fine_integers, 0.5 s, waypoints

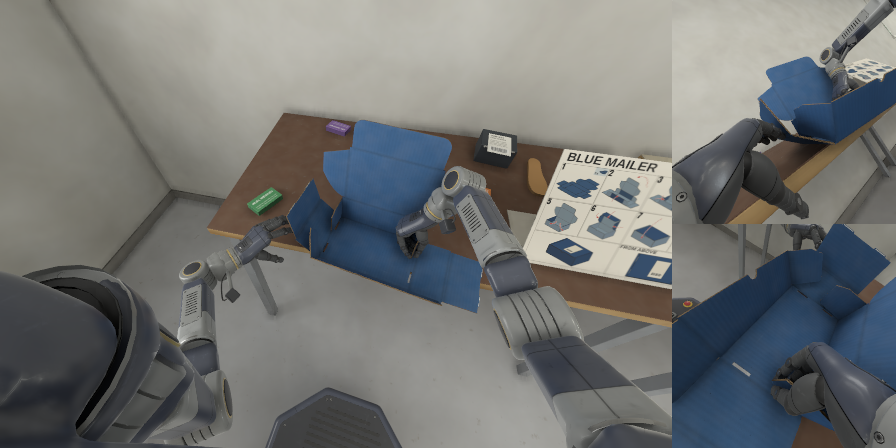R 552 -57 799, -16 -26 -95, -2 96 -26, 0, tips 21 38 123, 25 52 125, 4 47 123, -12 44 120, -27 49 109. L 477 283 801, 60 -53 -60, -55 27 -79, 96, tips 15 12 123, 22 -98 126, 4 -106 125, -12 -107 122, -28 -104 102. Base. Camera 98 24 1437, 60 18 -78, 30 -96 0
55154,-5736,79905,-60,-29534,4006,0,2079,3823,12328,2451,5201,12509,375,4715,12292,-1171,4377,12021,-2694,4880,10912,47671,28278,80052,-12485,22454,-12085,9600,1478,1207,12299,2183,-9808,12598,383,-10615,12550,-1231,-10661,12157,-2805,-10437,10220,0,0,0

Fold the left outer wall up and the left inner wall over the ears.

54519,-6237,78144,-199,-29429,4705,0,2097,7343,10426,1901,3226,11499,470,4064,11920,-1166,4197,11929,-2800,4892,10922,46442,25411,84596,-13847,23094,-13556,9560,1468,1227,12330,2189,-9850,12613,379,-10635,12569,-1224,-10643,12127,-2794,-10452,10244,8,1,1
